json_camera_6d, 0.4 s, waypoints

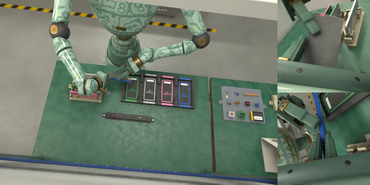R -150 -79 1072, 46 -27 85, -30 85 43, 8. L -121 -101 1100, -84 54 7, -26 -52 82, 74. Base. Camera 1131, 8 -34 -94
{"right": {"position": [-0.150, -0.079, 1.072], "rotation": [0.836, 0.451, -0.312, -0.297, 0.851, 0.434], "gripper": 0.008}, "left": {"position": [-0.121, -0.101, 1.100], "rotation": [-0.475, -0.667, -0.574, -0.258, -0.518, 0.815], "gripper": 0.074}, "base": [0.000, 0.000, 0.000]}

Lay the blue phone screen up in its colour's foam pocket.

{"right": {"position": [-0.150, -0.080, 1.071], "rotation": [0.836, 0.451, -0.312, -0.296, 0.850, 0.436], "gripper": 0.032}, "left": {"position": [-0.121, -0.101, 1.100], "rotation": [-0.476, -0.669, -0.570, -0.258, -0.514, 0.818], "gripper": 0.064}, "base": [0.000, 0.000, 0.000]}
